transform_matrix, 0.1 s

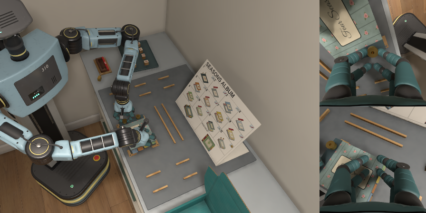R 547 158 73, 6 64 -77, 100 -9 0, 17, tips 19 -16 131, 19 17 131, -19 16 131, -19 -16 131. L 387 187 64, 0 0 -100, -84 -54 0, 18, tips 19 17 130, 19 -17 130, -19 -10 128, -19 10 128. Base. Camera 903 -374 1132, -30 53 -79, 84 54 4
right matrix: 0.069 0.996 0.062 0.547 0.764 -0.093 0.639 0.158 0.642 0.003 -0.767 0.073; gripper: 0.017; thumb: 0.019 -0.016 0.131; index: 0.019 0.017 0.131; middle: -0.019 0.016 0.131; ring: -0.019 -0.016 0.131
left matrix: 0.537 -0.844 0.003 0.387 -0.844 -0.537 0.001 0.187 0.001 -0.003 -1.000 0.064; gripper: 0.018; thumb: 0.019 0.017 0.130; index: 0.019 -0.017 0.130; middle: -0.019 -0.010 0.128; ring: -0.019 0.010 0.128
base: 0.000 0.000 0.000

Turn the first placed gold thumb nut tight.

right matrix: 0.070 0.996 0.061 0.547 0.765 -0.093 0.637 0.157 0.640 0.002 -0.768 0.067; thumb: 0.019 -0.016 0.130; index: 0.019 0.016 0.132; middle: -0.019 0.019 0.132; ring: -0.019 -0.019 0.133
left matrix: -0.080 -0.997 0.000 0.399 -0.997 0.080 -0.002 0.190 0.002 -0.001 -1.000 0.064; gripper: 0.003; thumb: 0.019 0.008 0.128; index: 0.019 -0.004 0.126; middle: -0.019 -0.004 0.126; ring: -0.019 0.004 0.126
